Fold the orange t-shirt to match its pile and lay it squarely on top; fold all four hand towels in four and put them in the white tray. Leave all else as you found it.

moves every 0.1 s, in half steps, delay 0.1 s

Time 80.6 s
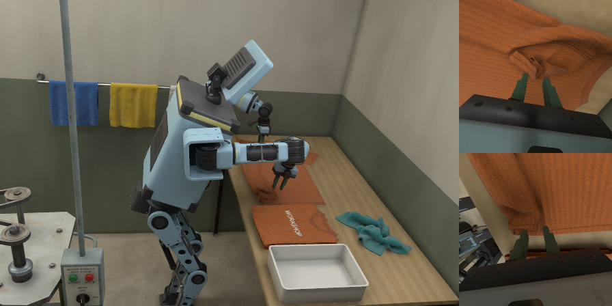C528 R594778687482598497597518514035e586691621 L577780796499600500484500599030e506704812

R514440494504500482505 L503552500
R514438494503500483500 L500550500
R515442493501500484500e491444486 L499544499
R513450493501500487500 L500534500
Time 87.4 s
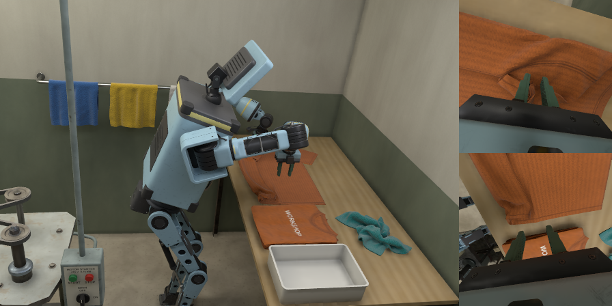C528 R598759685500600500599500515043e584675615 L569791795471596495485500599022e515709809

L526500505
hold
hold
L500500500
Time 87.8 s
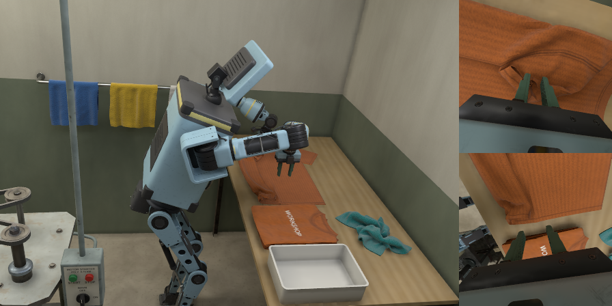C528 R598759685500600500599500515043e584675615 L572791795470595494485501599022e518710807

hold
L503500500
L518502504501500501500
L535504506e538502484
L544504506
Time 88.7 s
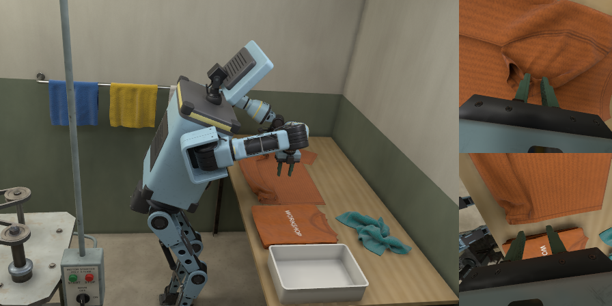C528 R598759685500600500599500515043e584675615 L584792797469595494485501599022e530712800

L548506510503500494500
L547506509501500493500
L543504508501500493503
L533496506501500490500
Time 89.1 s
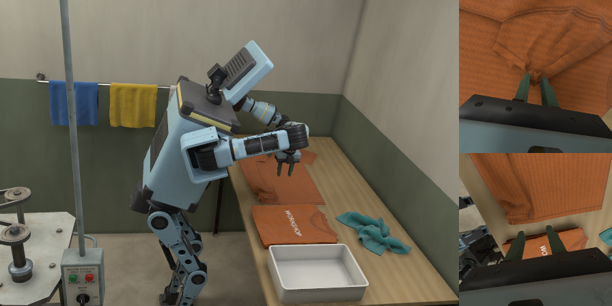C528 R598759685500600500599500514043e584675615 L594794799473596495484501599023e538715794

L521486504503500486504
L514470503504500484500
L511458503503500486504e478470523
L511450503503500486500e475466523
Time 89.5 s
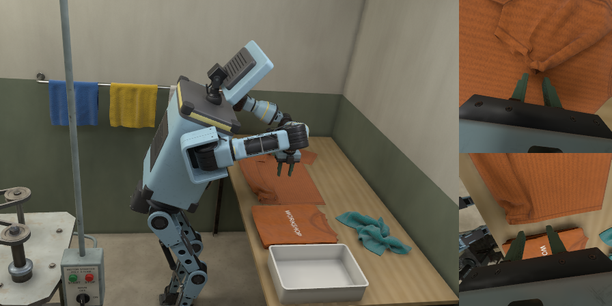C528 R598759685500600500599500515043e584675615 L598789800482598497485500599034e535711798

L507448501503500486503
L506450500501500487500
L503456500500500492500
L499458499500500494500
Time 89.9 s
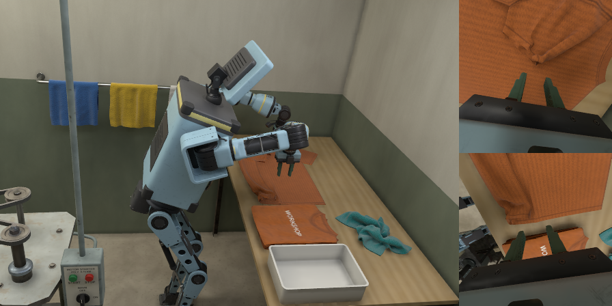C528 R598759685500600500599500514043e584675615 L600779801492600498485500599037e529706802

L497458497501500493504
L494458497501500493500
L494460497500500494500
L494464494500500497500
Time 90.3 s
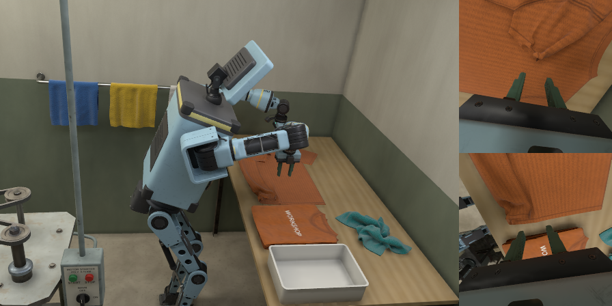C528 R598759685500600500599500514043e584675615 L599769800497600499485500599041e525702805

L493470496500500497500
L494476497500500497500
L494482497500500497500
hold
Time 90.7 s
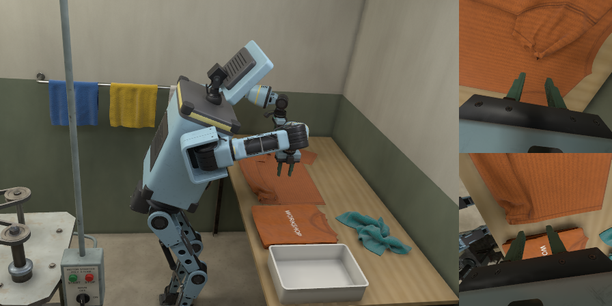C528 R598759685500600500599500514043e584675615 L598763799499600499485500599041e522701806

L500496500
hold
hold
R489500497500500500496 L501500499500504500500
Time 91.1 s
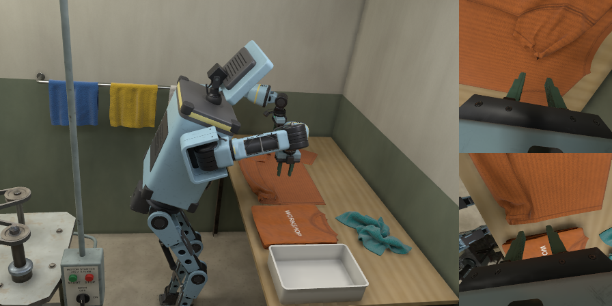C528 R598759685500600500599500514043e584675615 L598762799500600499485501599041e522700806

R476502496500500503492 L503502500500508500500
R466504495 L503502500500510500500
R457506492499500504493 L504502501500514500500e504494499
R450508491499500504500 L504502501500516500500
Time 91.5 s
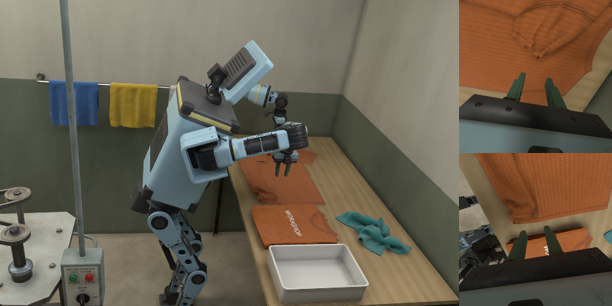C528 R592760684499600500599501514029e584674614 L598763799500600499491501600041e523700806

R446514490500500506493 L504502501500518500500
R446518490499500507500 L506502503500520500500
R446520490499500507494e500502503 L506504503500520500500
R450522491499500507500e500504506 L507504501500520500500
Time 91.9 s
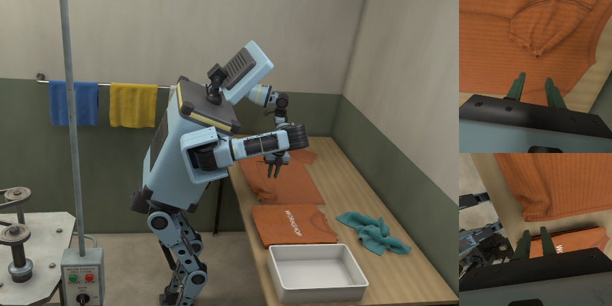C528 R581763682494600499599506514015e584674614 L599763800500600499505501600041e524700806

R455524492499500507494e501506504 L507502501501522499500
R457528492499500507500e503512506 L506504500501522499500
R463530492500500506492e503512506 L506502500500520500500
R466530492500500506500e504518504 L507502501500520500500
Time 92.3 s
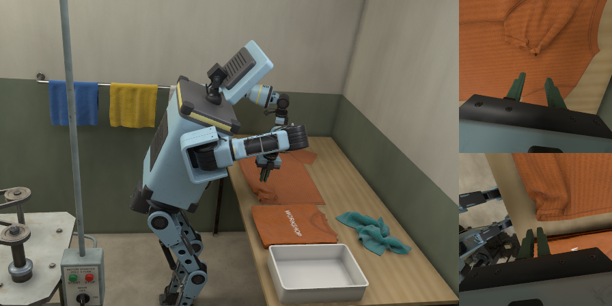C528 R571769680490599498598510514002e584676615 L601764800500600500521500598041e525700805

R469532492499500507500e504520507 L507504501500520500500
R473534493497500509500e504524510 L506502503500520500500
R474538495499500510500 L506500503500520500500
R477546495499500510500 L507502501500520500500
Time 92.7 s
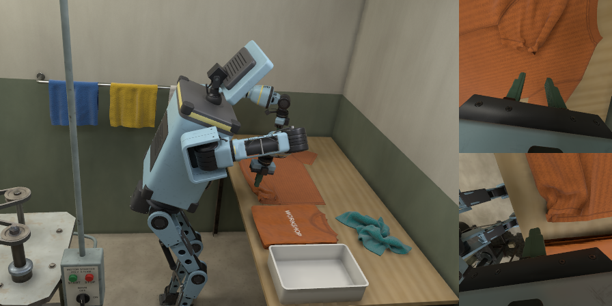C528 R565776679484599497598516514000e585682617 L602764800500600499536501593041e526701804

R481550493499500510500 L507502501501520499500
R490548493499500513500 L507504501501522499500
R503542497499500513500 L506502500500522500500
R524534501499500513500 L506502500500520500500
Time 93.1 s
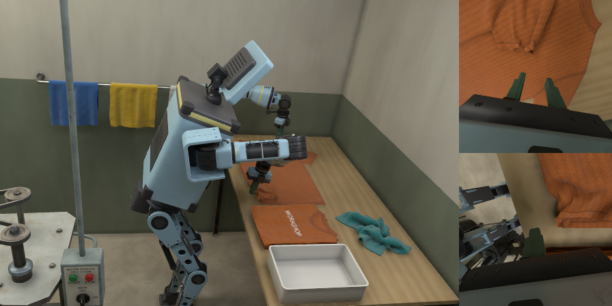C528 R562787678476597496596524514000e587692617 L603765800500600500550500587041e528701803

R540526505497500511500 L506504503500520500500
R548514505499500507500 L506504503500520500500
R550506506500500506500 L507502501500520500500
R550502506499500504500 L506502500500520500500
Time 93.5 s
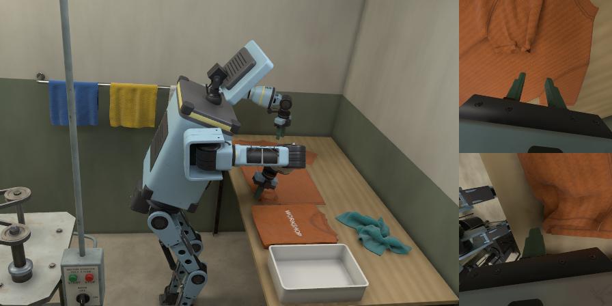C528 R570791678469595495594532514000e587699616 L605765801500600499563501578041e529702803

R550502506499500504500 L506504500500520500500
R551502505 L506504503500520500500
R552504503 L506502503500522500500
R552506503 L507500501500522500500
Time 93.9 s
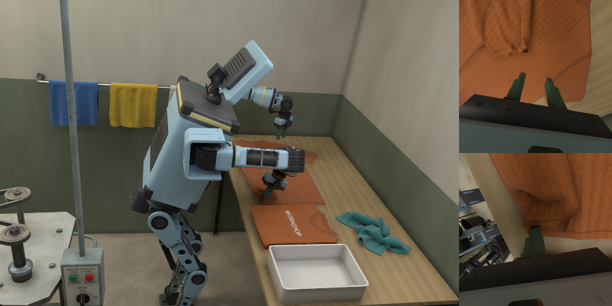C528 R581792679466594495593534514000e587702617 L606766801500600499574501567041e530702802

R551506502 L507502501501520499500
R554504502501500496500 L507502501501520499500
R557504502501500490510 L507502501500520500500
R552502503501500487506 L507502501500520500500e508494494
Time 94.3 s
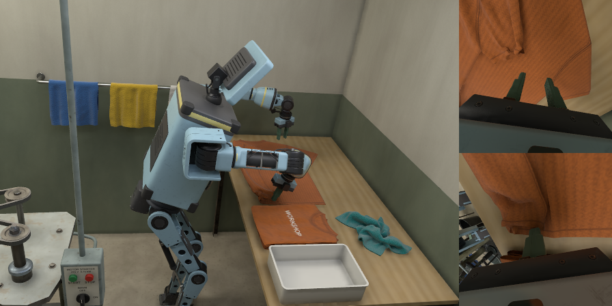C528 R593793679468594495594533514000e586705619 L607766801500600499584500555041e531703801

R543498505503500486506 L504504501500520500500
R533484506503500483500 L506502503500520500500
R524470507504500482510e504460499 L504504501501520501500
R520456508504500482500 L507502501501520499500
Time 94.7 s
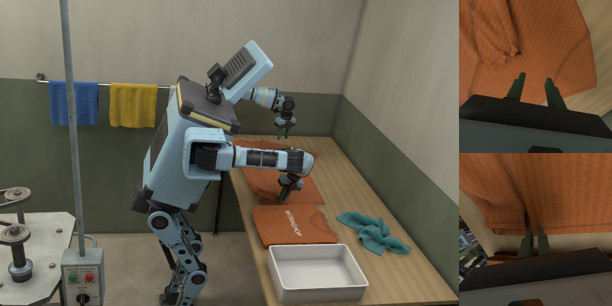C528 R601790680478598497597522514016e587700619 L609767802500600499591501541041e533702800

R514452508503500483510 L507502501500520500500
R509452508503500483500 L507502501500520500500
R504454507501500484509 L506502500500520500500
R503458508501500487500 L503502503500518500500
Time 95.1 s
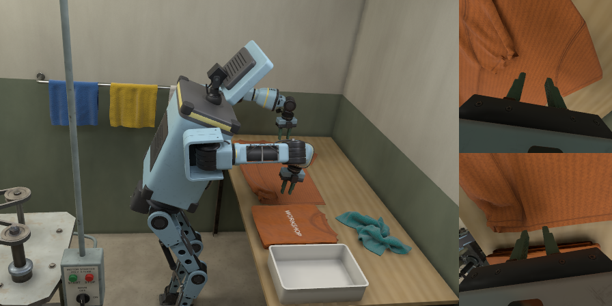C528 R604780682492600499599509515035e586690618 L610768802500600499596500527041e534703799

R502464510501500490504 L504502501500516500500
R500472506503500491500 L504502501501512499500
R501478504501500493500 L503502500501508499500
R501486501 L500500500500504500500
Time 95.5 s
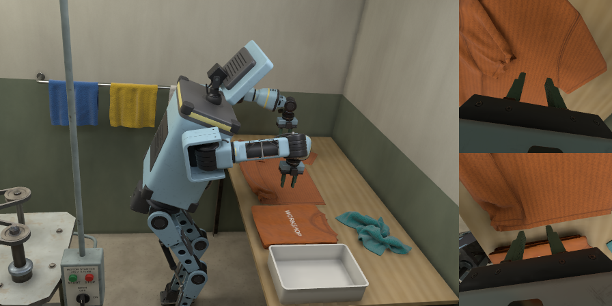C528 R605773684499600500599501515042e586684617 L611768802500600500599500517041e535703799

hold
hold
hold
B503500500
B514500500
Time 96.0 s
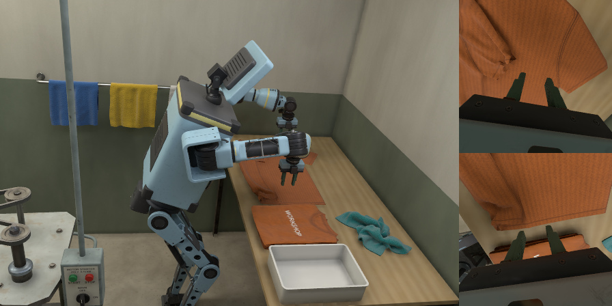C528 R605772684500600500599500515042e586684617 L611768802500600499599500515041e535703799

B530501500
B544501501
B553500501
R504504501 B557500500
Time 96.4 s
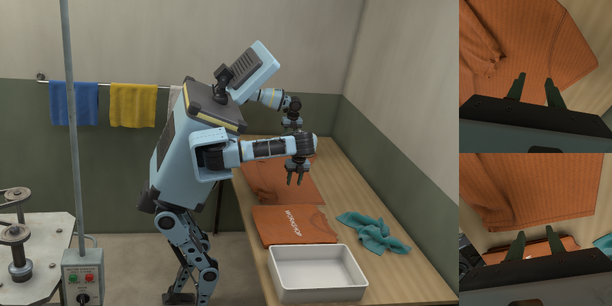C528 R618772686500600500599500515042e603684620 L624768805500600499599500516041e552703801

B555500500
B548500500
B537500501
B522500501
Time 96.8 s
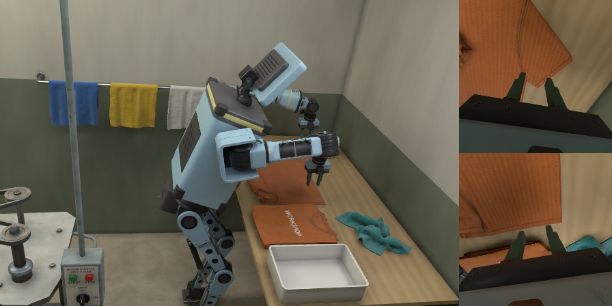C528 R641772690500600500599500515042e624684623 L648768808500600499599500516041e573703804

B508500500
hold
hold
hold
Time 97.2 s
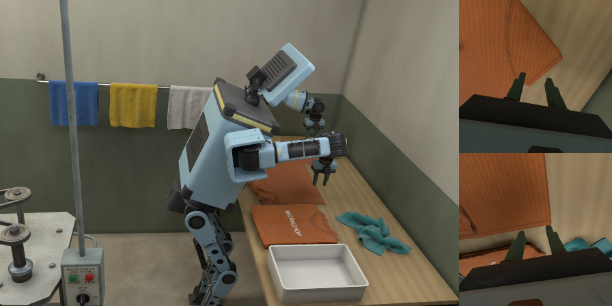C528 R644772690500600500599500515042e626684624 L650768808500600499599500516041e575703805

hold
L503502500
hold
hold
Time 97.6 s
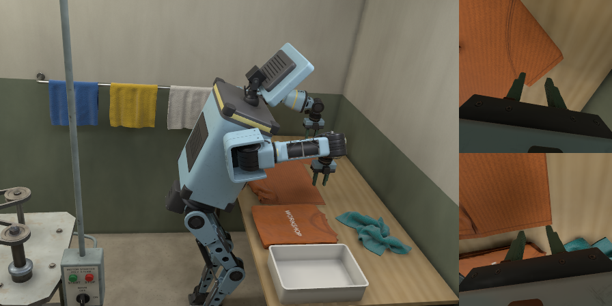C528 R644772690500600500599500515042e626684624 L651768808500600499599500516041e575703805

hold
R504514499 L507516504
R508526497 L516532510500500500503
R511540494 L521548512
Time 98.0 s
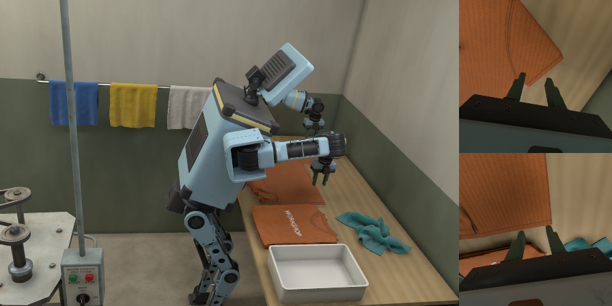C528 R645774690500600500599500515042e626686624 L651770809500600499599500516041e577705803

R511548494500500500503 L524556512
R510552496 L519560510
R507550498 L513558507
R504548499 L507556504
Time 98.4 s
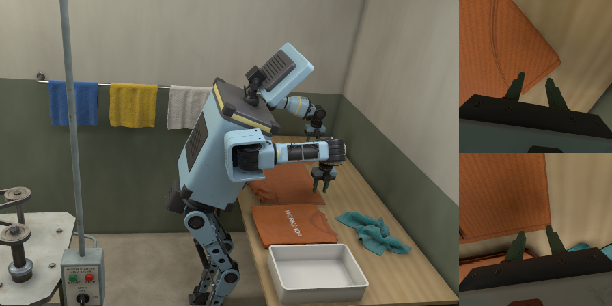C528 R647784689500600499599500515042e627693625 L656782811500600499599500516044e583712797

R501548499 L504554501
R500538500 L503544500
R500528503 L500532500
R500514500 L500518500
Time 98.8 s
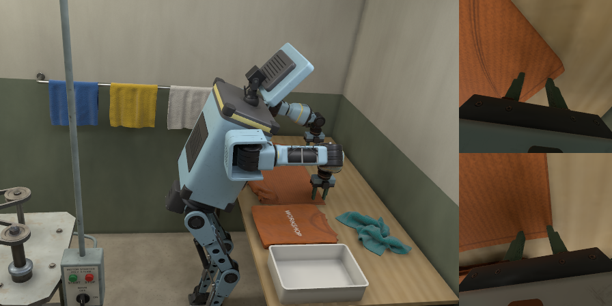C528 R648793689500600499599500515045e626699627 L656793812500600499599500516044e585717792

hold
hold
R500500500
hold
